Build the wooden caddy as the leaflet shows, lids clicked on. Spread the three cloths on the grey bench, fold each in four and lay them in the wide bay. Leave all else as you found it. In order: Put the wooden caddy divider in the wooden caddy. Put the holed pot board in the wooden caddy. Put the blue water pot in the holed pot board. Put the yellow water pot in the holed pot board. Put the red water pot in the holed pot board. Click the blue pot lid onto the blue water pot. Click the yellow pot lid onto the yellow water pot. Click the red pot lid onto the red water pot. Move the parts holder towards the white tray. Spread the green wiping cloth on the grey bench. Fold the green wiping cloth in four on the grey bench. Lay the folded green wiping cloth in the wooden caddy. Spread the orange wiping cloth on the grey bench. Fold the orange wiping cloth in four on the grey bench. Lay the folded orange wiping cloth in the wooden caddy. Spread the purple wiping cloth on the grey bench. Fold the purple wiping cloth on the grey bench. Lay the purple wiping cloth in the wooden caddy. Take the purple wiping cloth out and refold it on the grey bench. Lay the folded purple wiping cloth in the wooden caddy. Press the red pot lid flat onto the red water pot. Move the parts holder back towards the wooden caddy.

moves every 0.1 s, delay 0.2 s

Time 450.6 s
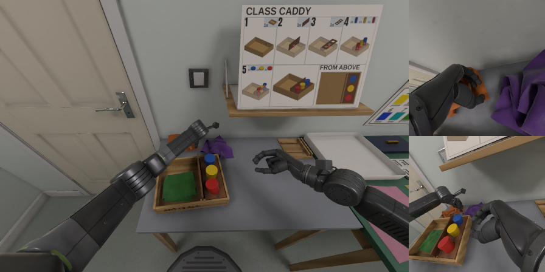C544 R546608326419557512509491599019t515530625i524563625m506563626r490541566l479539560e629583232 L483649390500600499547499412026t517474624i524433626m506434625r490460566l479461560e446597305 E500542

Lt499500500
hold
L499503499t499501499m500498500
Lt499501500
Lt498501500
L499502499
hold
Lt500497500i500504500m500501501
Lt500495500i500505500m500504501
Lt500495500i500506500
Lt500495500i500506500m500504500
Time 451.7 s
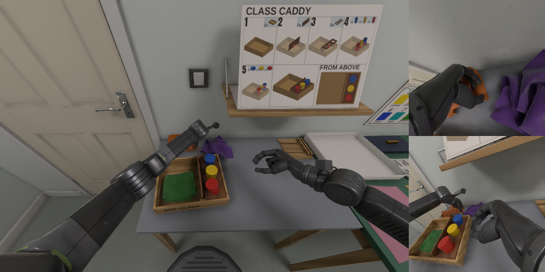C544 R546608326419557512509491599019t515530625i524563625m506563626r490541566l479539560e629583232 L483649389501600499547499412023t515473624i524435626m506434625r490460566l479461560e446597305 E500542

Lt500495500i500506500m500505500
Lt500495500i500506500
L499503499t500495500i500506500m500504501
Lt500494500i500506500m500504501
Lt501494500i500507499m500505500
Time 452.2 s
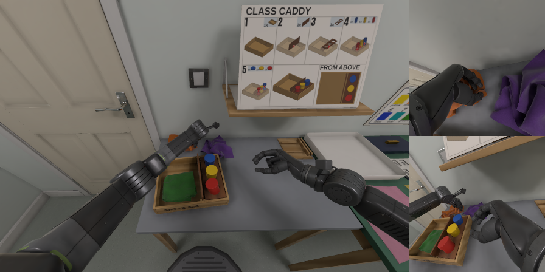C544 R546608326419557512509491599019t515530625i524563625m506563626r490541566l479539560e629583232 L483649389501600499547499412009t515466625i524443626m506440625r490460566l479461560e446597305 E500542

L499503498t501493499i500507498m500505499
Lt501492500m500506500
Lt501495500
Lt501496499i498501500m500501500
L499503499t502491497i498504499m500503498l500500499
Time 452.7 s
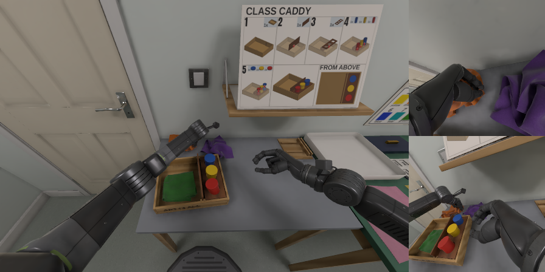C544 R546608326419557512509491599019t515530625i524563625m506563626r490541566l479539560e629583232 L483649389501600499547499412000t514461626i525451625m506446626r490460566l479461560e446597305 E500542

Lt502486495i497507498m500506497r500500497l500500497
Lt502485495
Lm499506497r500500497l501500497
Lr500500497
Ll501499498
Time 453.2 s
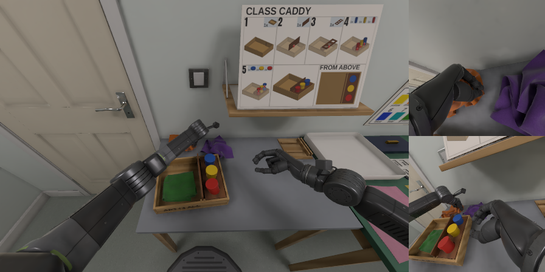C544 R546608326419557512509491599019t515530625i524563625m506563626r490541566l479539560e629583232 L483649389501600499547499412000t514461626i524451625m507447626r490460563l479461556e446597305 E500542

Lr500500497l500500498
Ll500500498
Lr500499497l500500498
Ll500499498
hold
Lr499499499l500499499
Ll500499499
Lr500499499
